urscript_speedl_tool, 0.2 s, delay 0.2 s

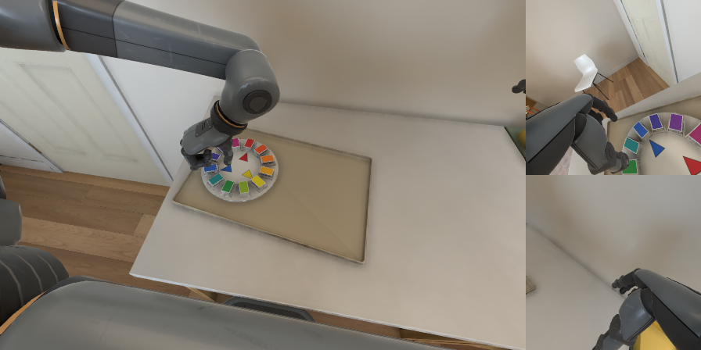R 490 250 320, 0 100 0, 17 0 99, 96, tips 17 -13 122, 29 106 123, 6 107 125, -18 107 121. L -118 394 313, 2 100 1, 100 -2 7, 37, tips 17 -10 123, 27 -83 125, 6 -44 75, -13 -40 67. Camera 1276, 0 82 57, 100 0 0

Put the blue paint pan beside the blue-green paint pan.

speedl(in_tool([0.000, 0.000, 0.000, 0.00, 0.00, 0.00]), a=5) # right
rq_move(0) # right
set_thumb([0.000, 0.000, 0.000]) # right
set_index([0.000, 0.000, 0.000]) # right
set_middle([0.000, 0.000, 0.000]) # right
set_ring([0.000, 0.000, 0.000]) # right
speedl(in_tool([-0.099, 0.089, -0.092, 0.00, 0.01, 1.15]), a=5) # left
rq_move(152) # left
set_thumb([0.000, 0.000, 0.000]) # left
set_index([0.000, 0.000, 0.000]) # left
set_middle([0.000, 0.000, 0.000]) # left
set_ring([0.000, 0.000, 0.000]) # left
